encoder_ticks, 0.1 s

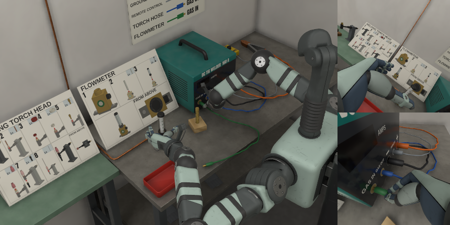R joints 115 3 32 87 62 6 113, 612 -218 61, 73 6 -69, -21 -93 -30, 0, tips 12 30 105, 14 44 106, 5 36 58, -8 35 51. L joints 148 83 46 139 29 26 22, 489 203 296, 51 -83 -23, -83 -54 12, 81, tips 13 10 103, 18 -89 104, 3 -89 105, -11 -90 102. Torso joints 723. Base. Camera -298 1012 1322, 52 -56 -65, -76 -65 -6
3354,2087,2418,3034,2758,2120,3328,0,12,30,105,14,44,106,5,36,58,-8,35,51,3734,2994,2567,3624,2381,2339,2293,81,13,10,103,18,-89,104,3,-89,105,-11,-90,102,723,0,0,2048

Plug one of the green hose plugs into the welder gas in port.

3345,2083,2414,3003,2754,2112,3317,0,14,41,102,15,36,102,5,36,58,-8,35,51,3731,2990,2565,3620,2375,2339,2292,81,13,10,103,18,-89,104,3,-89,105,-11,-90,102,723,0,0,2048
